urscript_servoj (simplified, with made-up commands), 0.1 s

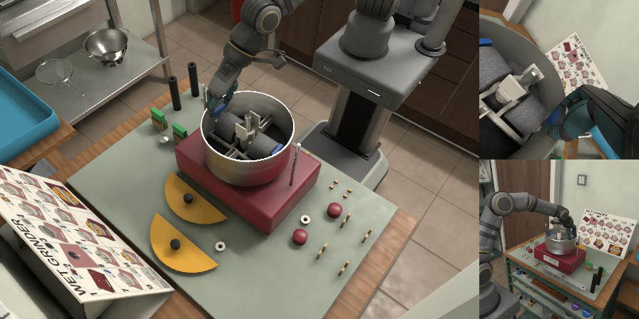R joints -11 28 -26 86 20 29 -23, 615 -80 209, 4 -14 -99, 100 -2 5, 19, tips 12 18 104, 12 60 105, 5 38 52. Torso joints 534. Base. Camera 1038 337 828, -45 -38 -81, -65 76 0
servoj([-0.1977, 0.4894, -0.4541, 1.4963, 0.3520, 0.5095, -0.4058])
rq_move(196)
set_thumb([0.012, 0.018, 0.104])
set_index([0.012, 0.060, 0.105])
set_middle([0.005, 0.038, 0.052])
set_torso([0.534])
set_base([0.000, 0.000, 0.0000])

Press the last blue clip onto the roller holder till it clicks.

servoj([-0.1931, 0.4936, -0.4437, 1.5212, 0.3599, 0.4791, -0.4154])
rq_move(244)
set_thumb([0.013, 0.040, 0.098])
set_index([0.015, 0.039, 0.099])
set_base([0.000, 0.000, 0.0001])
